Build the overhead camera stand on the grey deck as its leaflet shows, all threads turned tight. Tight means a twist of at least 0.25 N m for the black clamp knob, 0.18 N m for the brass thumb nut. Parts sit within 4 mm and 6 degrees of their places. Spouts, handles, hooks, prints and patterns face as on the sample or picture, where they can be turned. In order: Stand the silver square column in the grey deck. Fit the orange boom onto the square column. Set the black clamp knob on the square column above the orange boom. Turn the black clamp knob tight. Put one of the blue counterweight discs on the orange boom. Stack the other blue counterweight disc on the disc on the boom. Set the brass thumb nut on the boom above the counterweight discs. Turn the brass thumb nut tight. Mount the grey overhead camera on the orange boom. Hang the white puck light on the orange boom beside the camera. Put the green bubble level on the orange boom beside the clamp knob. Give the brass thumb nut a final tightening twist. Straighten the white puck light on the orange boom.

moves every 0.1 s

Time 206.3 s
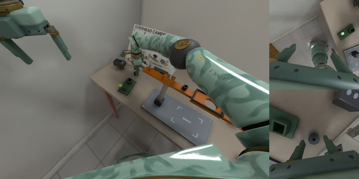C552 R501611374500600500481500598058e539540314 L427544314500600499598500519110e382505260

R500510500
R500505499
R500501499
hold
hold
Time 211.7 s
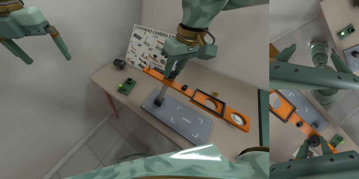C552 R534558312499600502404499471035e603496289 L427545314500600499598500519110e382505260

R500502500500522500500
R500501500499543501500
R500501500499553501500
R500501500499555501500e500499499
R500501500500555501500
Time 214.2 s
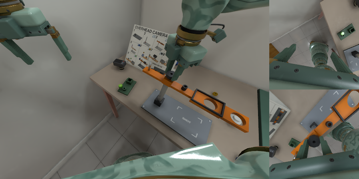C552 R534559312498600502523502403035e604497290 L427545314500600499598500519110e382505260

R500501500499553500500e499499500
R500501500500546500500
R500501500500536500500
R500501500500520500500
R500501500500507500500
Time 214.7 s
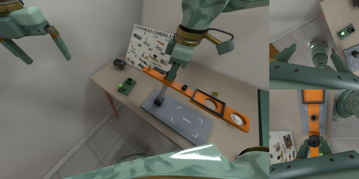C552 R534559312498600502453501412035e603496290 L427545314500600499598500519110e382505260

hold
R500501500500500500500
R500501500500500500516
hold
hold
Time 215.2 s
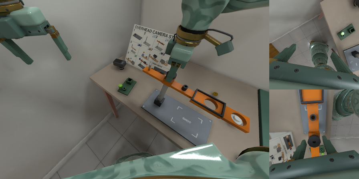C552 R534559312498600502451501413051e603497289 L427545314500600499598500519110e382505260

hold
R500500499500496500500
R500500499500478500500
R500499500501458499500e499498499
R500499500501448499500
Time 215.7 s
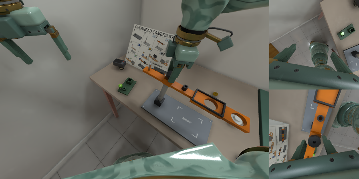C552 R533559312499600502491502400051e603496289 L427544314500600499598500519110e382505260

R500499499501446499500
R501500499501446499500e500499499
R501500499501446499500
R500499499501446499500
R500499500500446499500
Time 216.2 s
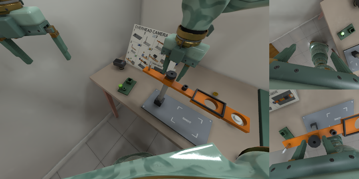C552 R534559312499600502579502439051e603496289 L427544314500600499598500519110e382505260

R500500500500446499500e500499500
R500500500501446500500
R500499499501446500500
R501499499501446499500
R500500500501446499500e499497499
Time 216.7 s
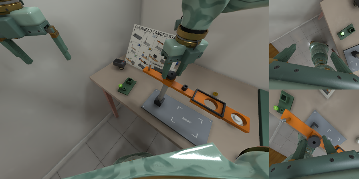C552 R534559312499600502594501534051e604497290 L427545314500600499598500519110e382505260

R500500500501446499500
R500499499501446499500
R500499499501446500500
R500500500500446500500
R500500500501446499500e499498499
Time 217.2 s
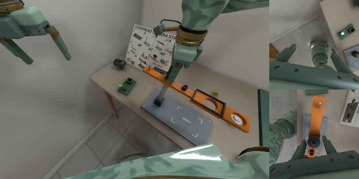C552 R534559312498600502522499597051e604497290 L427545314500600499598500519110e382505260

R500499500501446499500
R500499499501446499500
R500499499501447499500
R500500500501446499500
R500500500500446499500e500498499
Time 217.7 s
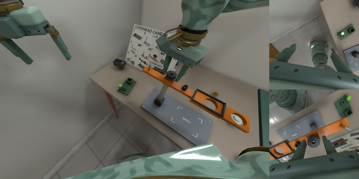C552 R534559312499600502430497571051e603497290 L427544314500600499598500519110e382505260

R500499500500446499500
R500499499501446499500
R500499499501446499500
R500500499501446499500e500499500
R500500500500447500500
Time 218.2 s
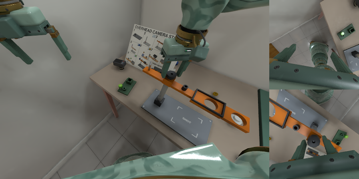C552 R533559312499600503402499480051e603496290 L427545314500600499598500519110e382505260

R500499499500455500500
R500499499501465499500
R500500499501481499500
R500500500500493500500
hold
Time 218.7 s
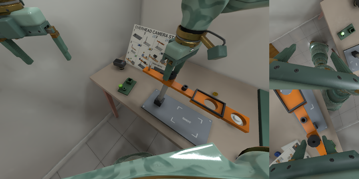C552 R533559312498600502419500441051e603497290 L427545314500600499598500519110e382505260

hold
R500499499500501500460
R500499499500500500460
R500499499500500500461
hold
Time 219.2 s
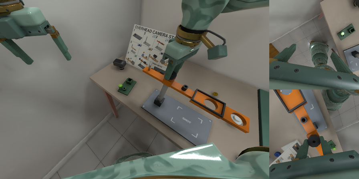C552 R533559312498600502419500441036e604497290 L427545314500600499598500519110e382505260

R500500499500504500500
R500500499500522500500e499496498
R501500500499542500500
R501500500499552501500
R501500499499554501500
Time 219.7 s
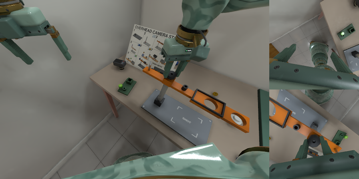C552 R534559312498600502400498498036e604496289 L427545314500600499598500519110e382505260

R501500499499554500500
R500500499499554500500e499497499
R500500499499554501500
R501500499499554501500
R501500499499554501500
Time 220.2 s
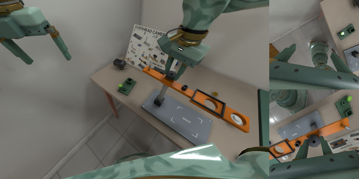C552 R534559312498600502445497583036e604496289 L427545314500600499598500519110e382505260

R500500499499554501500
R500500499499554500500e499497499
R500500499499554501500
R500500499499554501500
R500500499499554501500
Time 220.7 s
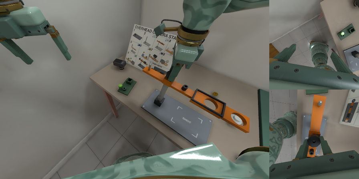C552 R534559312498600502541499591036e604496289 L427545314500600499598500519110e382505260

R499500499499553501500
R499500499499553500500e498497500
R499500499499554501500
R499500499499554501500
R499500499499554501500
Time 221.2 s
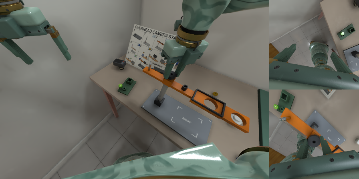C552 R534559312499600502599501516036e604496289 L427545314500600499598500519110e382505260

R499500500499554501500
R499500500499554501500e499498499
R500500500499554501500
R500500500499553501500
R500500500499554501500
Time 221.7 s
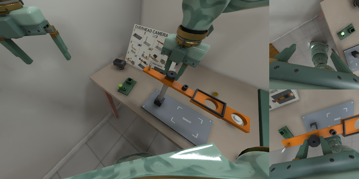C552 R534559312498600502567502426036e604496289 L427544314500600499598500519110e382505260

R500500500499554501500
R500500500500554501500e499499500
R500500500500553500500
R500500500499553500500
R500500500500546501500
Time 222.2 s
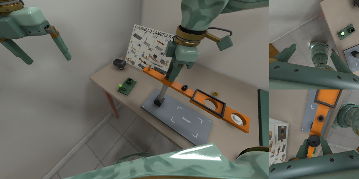C552 R533559312498600502476502403036e603497290 L427545314500600499598500519110e382505260

R500500500500535500500e499497499
R500500500500520500500
hold
hold
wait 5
R500501500500500500515
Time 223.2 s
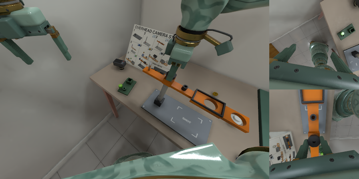C552 R533559312499600502453501412036e603496290 L427545314500600499598500519110e382505260

hold
hold
hold
R500499499501488500500
R500499499501467500500
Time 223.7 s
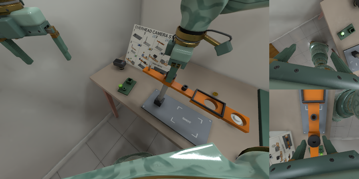C552 R533560312498600502459501409051e603496290 L427545314500600499598500519110e382505260

R501499499501452499500
R501500499501447499500
R500500499501446499500e499498499
R500499499501445499500
R500499499501446499500
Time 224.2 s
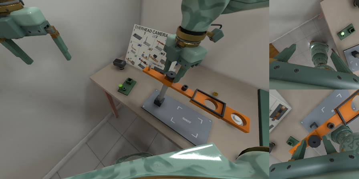C552 R533560312498600502551503414051e603496289 L427545314500600499598500519110e382505260

R501500499500447499500
R501500499500446499500
R501499499501446499500e500498498
R500499499501446500500
R500499499501446500500
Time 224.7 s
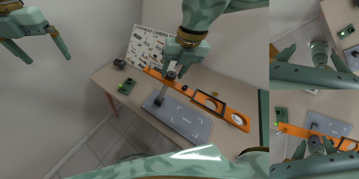C552 R534559312499600502600502495051e604496289 L427544314500600499598500519110e382505260

R501500500501446499500
R501500500501447499500e500498499
R500500500501446499500
R500499500501446499500
R501500500501447499500
